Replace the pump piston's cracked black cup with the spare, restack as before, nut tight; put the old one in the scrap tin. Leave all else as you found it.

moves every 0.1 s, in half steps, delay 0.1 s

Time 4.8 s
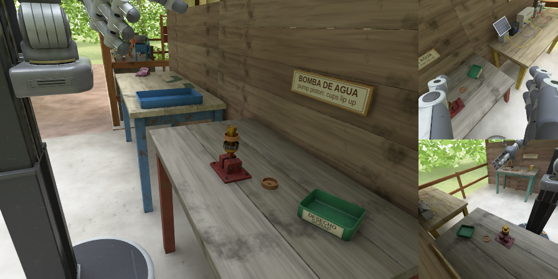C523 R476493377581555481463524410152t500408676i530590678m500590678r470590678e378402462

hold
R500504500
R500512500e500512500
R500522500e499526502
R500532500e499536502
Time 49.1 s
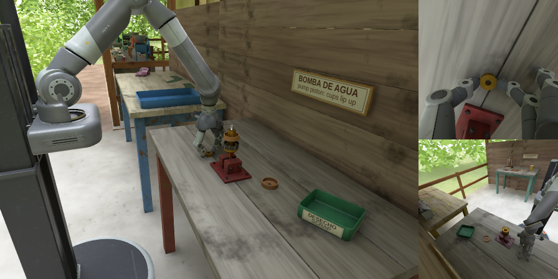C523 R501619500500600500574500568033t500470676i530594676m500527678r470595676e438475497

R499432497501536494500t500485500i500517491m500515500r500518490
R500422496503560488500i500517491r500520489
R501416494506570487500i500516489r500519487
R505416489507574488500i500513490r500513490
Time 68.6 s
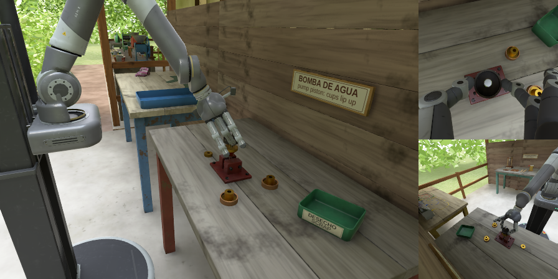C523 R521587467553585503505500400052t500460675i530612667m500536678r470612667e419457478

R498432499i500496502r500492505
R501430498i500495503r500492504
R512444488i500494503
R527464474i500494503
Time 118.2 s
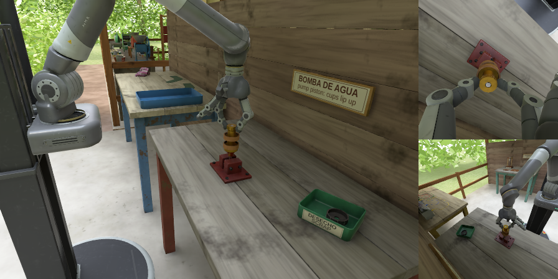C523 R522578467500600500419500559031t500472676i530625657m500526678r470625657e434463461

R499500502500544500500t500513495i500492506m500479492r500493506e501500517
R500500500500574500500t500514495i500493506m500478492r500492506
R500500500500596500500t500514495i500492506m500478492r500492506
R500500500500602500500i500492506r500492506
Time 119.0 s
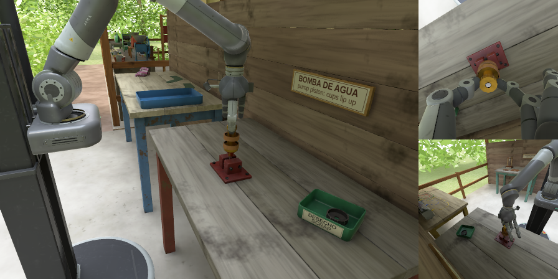C523 R522578467500600500521500598028t500473675i530609669m500525678r470608669e434464469

R502500501500608500500i500494503r500492504e499506532
R500500500500608500500i500496502r500492504
R501500498500606500500
R501500498500606500500i500497501r500496502
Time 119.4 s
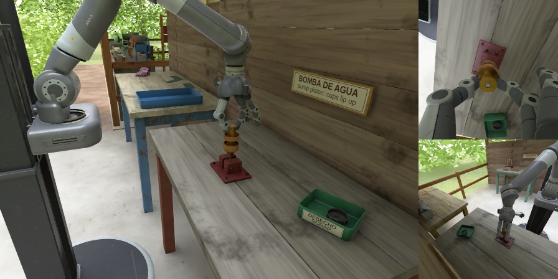C523 R522578467500600500586500550028t500473675i530601674m500524678r470598674e434465475

R501500498500606500500
R501500498500608500500i500496501
R501500498500608500500i500496501e501512540
R501500498500608500500
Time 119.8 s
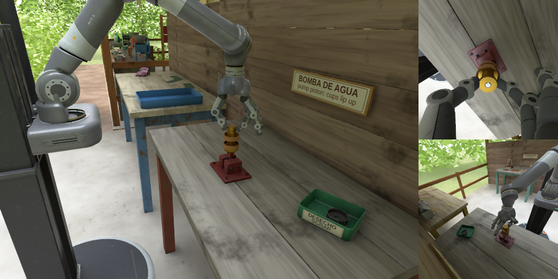C523 R522578467500600500596500471028t500473675i530597675m500524678r470595676e434467482

R501500498500606500500
R501500498500606500500
R500500500500608500500
R500500500500608500500
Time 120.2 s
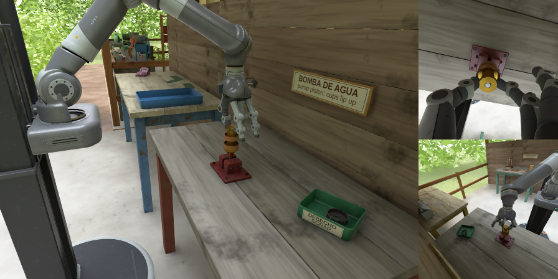C523 R522578467500600500543500410028t500472675i530594676m500524677r470595676e434470491

R498500499500606500500
R498500499500606500500e506532551
R500500500500608500500
R500500500500608500500
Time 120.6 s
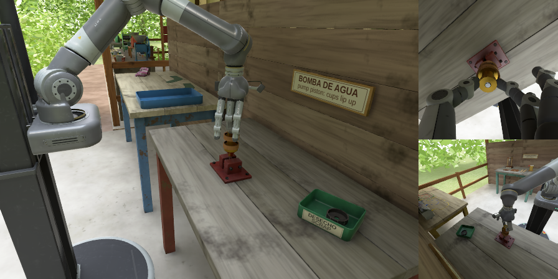C523 R522578467500600500462500407028t500472675i530594676m500524677r470595676e435475501

R498500499502606501500
R500500500502606501500
R500500500499606502500
R500500500499606502500
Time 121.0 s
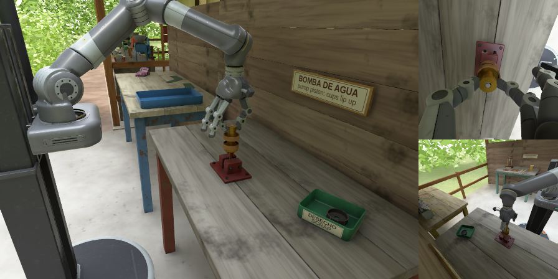C523 R522578467500600501406500465028t500473675i530594676m500524678r470595676e437484511

R500500500500608500500
R500500500500608500500
R500500500500606500500
R500500500500606500500
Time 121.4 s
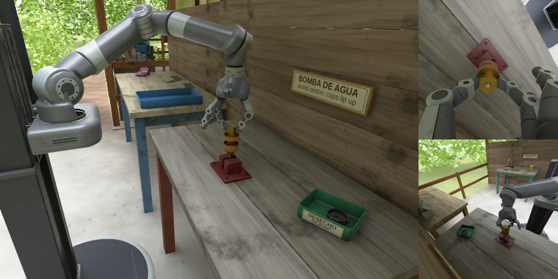C523 R522578467500600500411500546028t500473675i530594676m500524678r470595676e439496520

R500500500500590500500
R500500500500548500500
hold
hold
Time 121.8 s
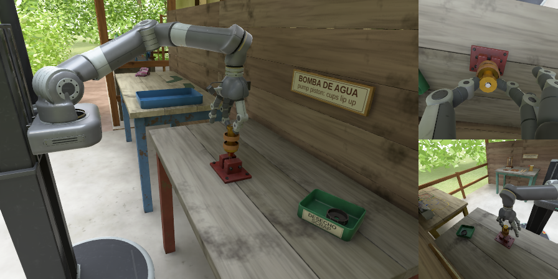C523 R522578467500600500455500589028t500473675i530594676m500524678r470595676e442507525

Rt500512497m500482494e503512502
R500500500500496500500t500505499m500492498e506522506
R500500500500488500500t500499500m500501500e504516505
R500500500500472500500t500498500m500502500
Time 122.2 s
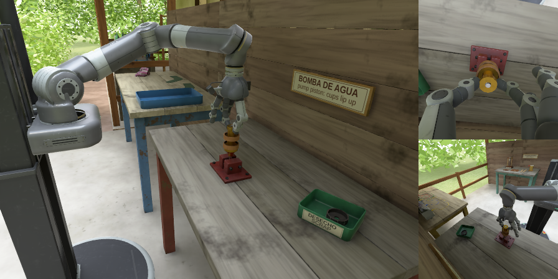C523 R522578467500600500454500589029t500472676i530594676m500524678r470595676e442509526

R500500500500440500500t500497500m500503500
R498500499500408500500t500497500m500503500
R499498497500394500500i500504498m500503500r500504498
R499498497500392500500i500507497r500507497
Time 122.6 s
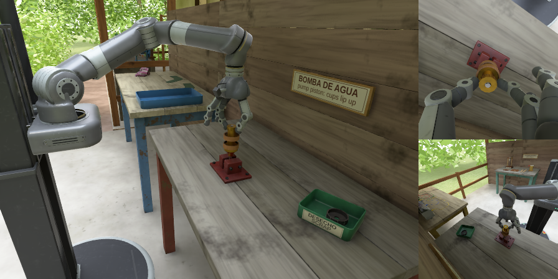C523 R522578467500600500420500560035t500469676i530594676m500528678r470595676e441503523

R500500500498392499500i500511495r500511495
R500500500498392499500i500517490m500501500r500516490
R500498500500394500500t500499500i500518488m500501500r500515490
R499498497500394500500i500516489r500514490e492454460
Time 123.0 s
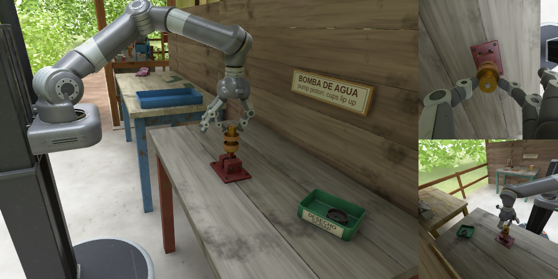C523 R522578467500600500402500481038t500468676i530606670m500530678r470607671e438489515

R501500498500396500500i500511492m500501500r500511491
R500500500500400500500i500506495r500508494e492454448
R501498498500400500500i500503497r500505496
R501498498500396500500
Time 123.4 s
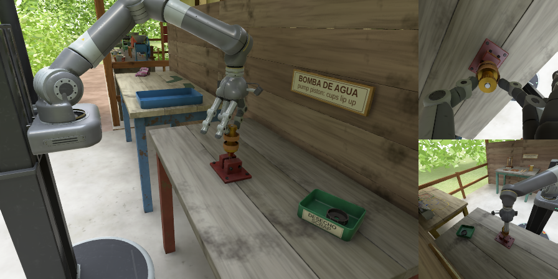C523 R522579467500600500446500416040t500467676i530622659m500531678r470622659e436479505

R502500501500394500500
R500500500500394500500
R500498500500394500500
R500498500500394500500
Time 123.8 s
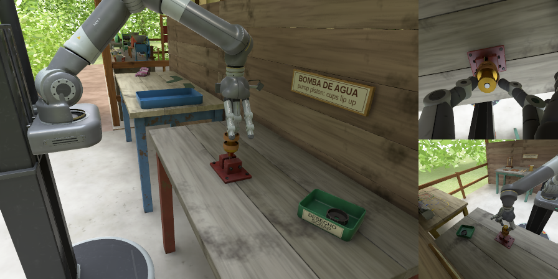C523 R522578467500600500524500403040t500467676i530624657m500531678r470625657e435472494

R500500500502394501500
R500500500502392501500
R502500501500392500500
R501500503501394498500e498490473
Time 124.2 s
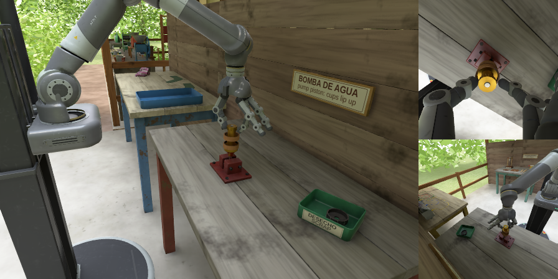C523 R522578467500600500588500453040t500467676i530624657m500531678r470625657e435468485

R499500502500394500500
R498500499500394500500
R500498500500394500500
R500500500500392500500
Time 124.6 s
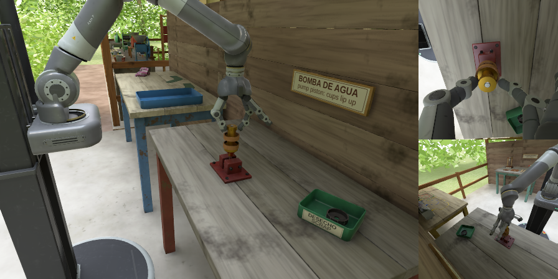C523 R522578467500600500594500533040t500467676i530624657m500531678r470625657e434466478

R499500502500392500500
R498500499500394500500
R498500499500394500500
R500500500500396500500
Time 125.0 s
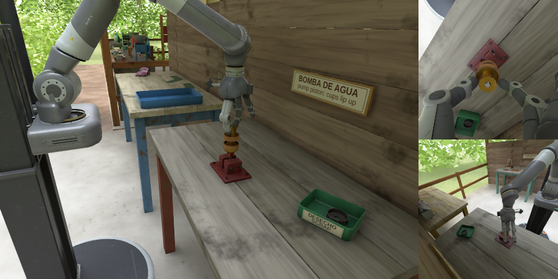C523 R522578467500600500539500592040t500467676i530624657m500531678r470625657e434464471

R500500500500398500500
R500498500500398500500
R498498499500398500500e500498484
R498500499500398500500
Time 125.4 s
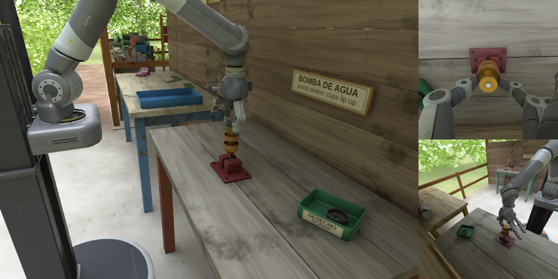C523 R522578467500600500461500592040t500467676i530624657m500531678r470625657e434464465

R499502502500422500500
R500500500500464500500
hold
hold
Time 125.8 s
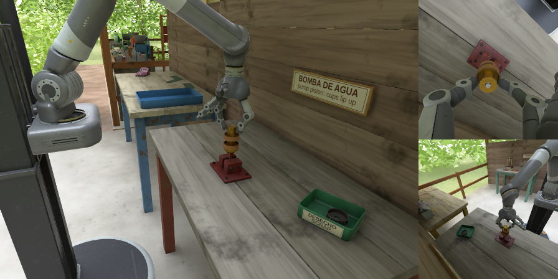C523 R522578467500600500418500557040t500467676i530624657m500531678r470625657e434463462

hold
R501500498500502500500t500505500m500495500
R500500500
R500500500500504500500t500505500m500495500
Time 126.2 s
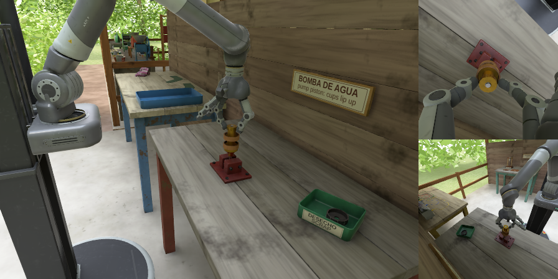C523 R522578467500600500418500557038t500468676i530624657m500530678r470625657e434463462

R500500500500506500500t500501500m500495500
R500500500500516500500t500508498i500498502m500487496r500499501
R500500500500530500500t500517494i500496504m500474490r500495504
R500500500500560500500t500525490i500493506m500464483r500492507
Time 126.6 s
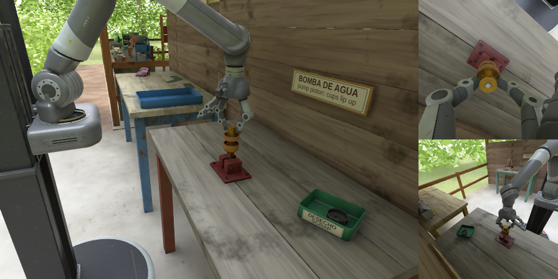C523 R522578467500600500422500563031t500471676i530624657m500526678r470624657e434463463

R500500500500588500500i500492506r500493506
R500498500500602500500t500524490i500492506m500464483r500492506
R500498500500606500500t500524491i500492506r500491506
R500498500500606500500i500492505r500493505
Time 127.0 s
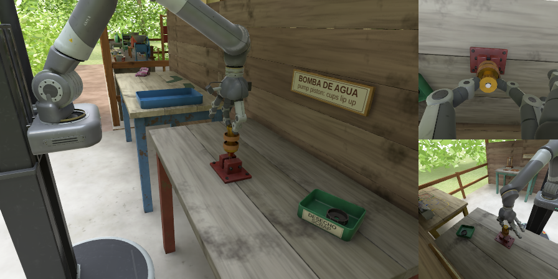C523 R522579467500600500472500596027t500473675i530615664m500524677r470616665e434464466

R502498501500606500500i500492505r500492505
R502498501500606500500i500492505r500492505
R502498501500606500500i500492505r500494503e498506534
R502498501500608500500i500492504r500495502
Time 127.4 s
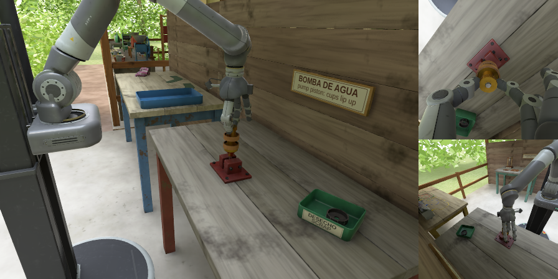C523 R522579467500600500551500586027t500473675i530606671m500524677r470605671e434464472

R502498501500608500500i500493504r500496502
R501498498500606500500i500494503m500465484r500495503
R501498498500606500500r500495502
R501498498500606500500
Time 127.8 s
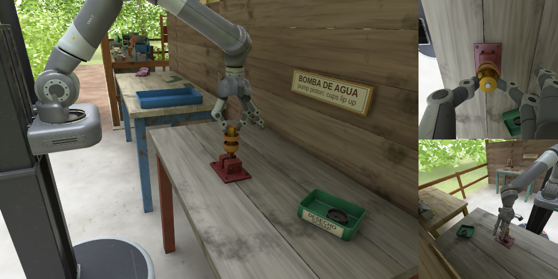C523 R522579467500600500598500521027t500473675i530597676m500524677r470600674e434466479

R501498498500606500500
R501498498500606500500m500466485r500499500e503514542
R501500498500608500500
R501500498499608502500
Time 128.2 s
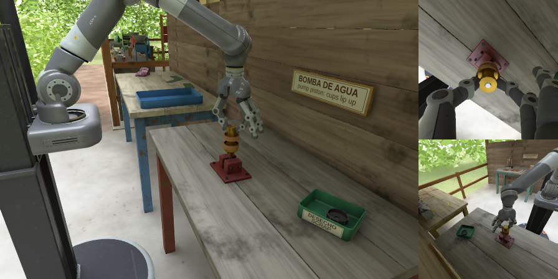C523 R522579467500600501582500442027t500473675i530595676m500524677r470595676e434468486

R501498498499606502500
R501500498500606500500
R498500499500606500500
R499500497500606500500
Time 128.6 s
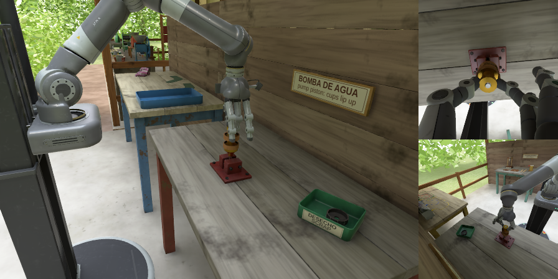C523 R522579467500600500513500401027t500473675i530595676m500524677r470595676e435472495

R501500498500608500500t500523491m500467485
R498498499500608500500e506540551
R498500499500606500500
R498500499499606502500
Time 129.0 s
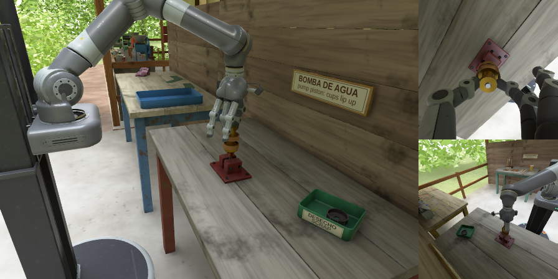C523 R522579467500600500436500423027t500473675i530595676m500524677r470595676e436480506

R498498499500606500500
R498500499500606500500
R498500499500606500500
R500500500500608500500
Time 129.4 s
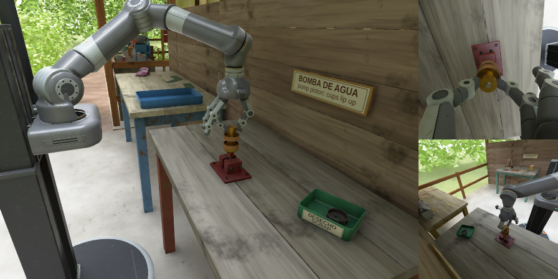C523 R522579467500600500400500495027t500473675i530595676m500524677r470595676e438490516

R500500500500608500500
R500500500500606500500
R498500499502602501500
R498500499502566501500
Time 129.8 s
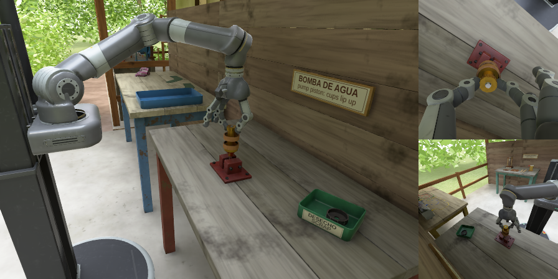C523 R522579467500600500428500570027t500474675i530595676m500524677r470595676e441503523

R500500500500524500500
hold
hold
Rt500512496m500481494e502512504
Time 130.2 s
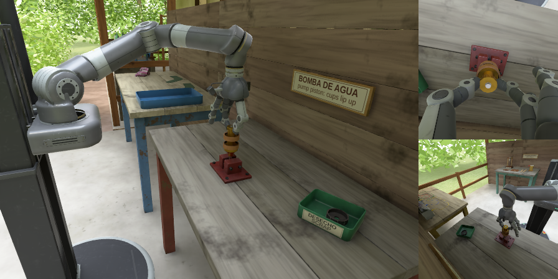C523 R522579467500600500451500587027t500474675i530595676m500524677r470595676e442508525

R500500500500504500500t500501500m500498500e505522508
R500500500500506500500t500499500m500501500e505522508
R500496500t500498500m500502500e507520504
R498478499t500497499m500503499e502514504
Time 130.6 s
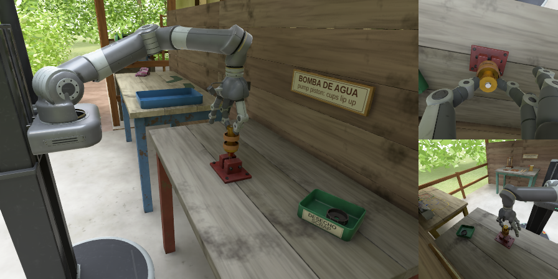C523 R522579467500600500452500588030t500472676i530595676m500526678r470595676e443511526

R498458499499498497500t500493500i500507497m500507500r500507497e499502502
R496444500498480487500t500484500i500517491m500515500r500518490e478478510
R493438500498458476500t500483500i500518489m500517500r500520489e456456518
R486432501495446469500i500515490m500512500r500519487
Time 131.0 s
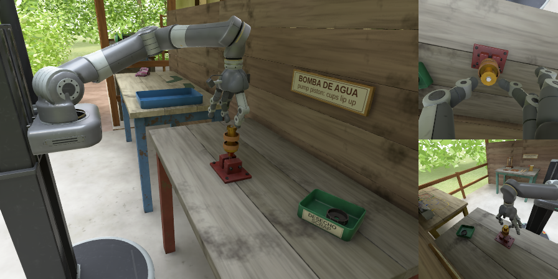C523 R522571467504600500447503585045t500465676i530603673m500533678r470602672e441511528

R482434498493442465500i500512491r500513490
R478442498489448468500t500497500i500510492r500508493e423442519
R473452498487456471500i500507494r500505496e424446512
R475468499489468479500e441462508
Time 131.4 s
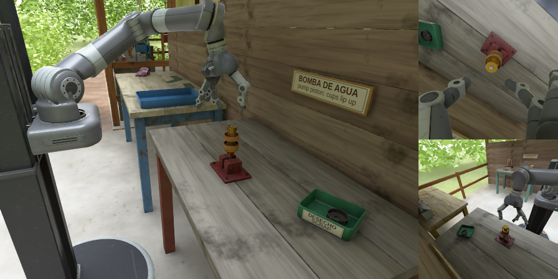C523 R519557467529596502420523556069t500453675i530620661m500545678r470622659e426498532

R479482499491480488500i500502498
R488492500495488492500
R493496500498492496500i500501499
R496498500
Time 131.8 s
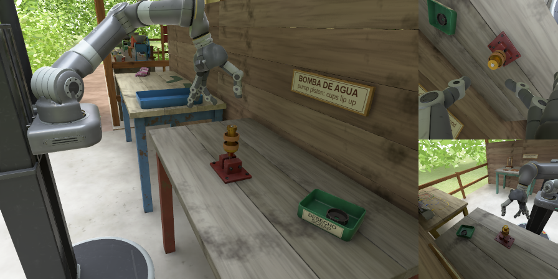C523 R514552467540592502415536538069t500452675i530624657m500545678r470625657e416492534

R498500499498500499500
hold
R500500500500500500500
hold
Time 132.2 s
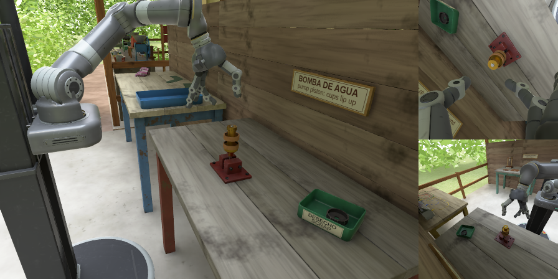C523 R514551467541591502415537536069t500452675i530624657m500545678r470625657e415492534

hold
hold
hold
hold
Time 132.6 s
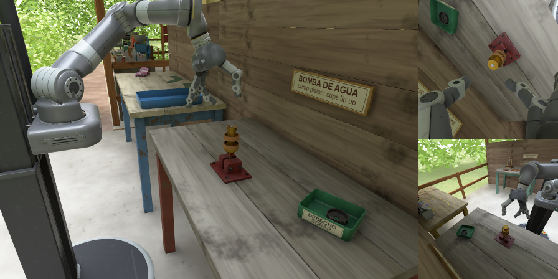C523 R514551467541591502415537536069t500452675i530624657m500545678r470625657e415492534

hold
hold
hold
hold
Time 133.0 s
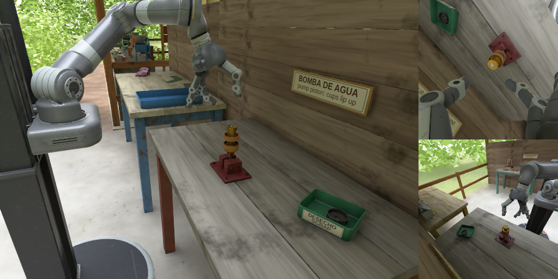C523 R514551467541591502415537537069t500452675i530624657m500545678r470625657e415492534

hold
